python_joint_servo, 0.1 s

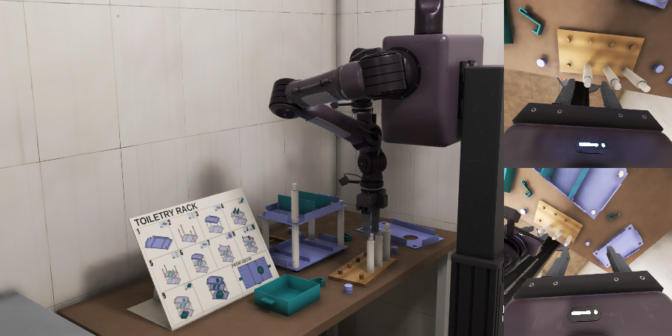R joints 112 57 -108 135 -82 8 -51, 345 -201 356, 0 0 -100, 61 -79 0, 72. L joints 79 -5 -122 109 -63 -20 24, 223 -35 144, 0 0 -100, 4 -100 0, 50. Torso joints 876. Base. Camera -526 1471 685, 61 -77 -20, -79 -62 -3
right.servo_j([1.953, 0.991, -1.891, 2.351, -1.426, 0.146, -0.888])
right.gripper.move(0.072)
left.servo_j([1.385, -0.079, -2.130, 1.902, -1.105, -0.351, 0.421])
left.gripper.move(0.050)
torso.move(0.876)
base.move(0.000, 0.000, 0.000)

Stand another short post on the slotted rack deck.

left.servo_j([1.328, -0.090, -2.184, 1.828, -1.048, -0.381, 0.361])
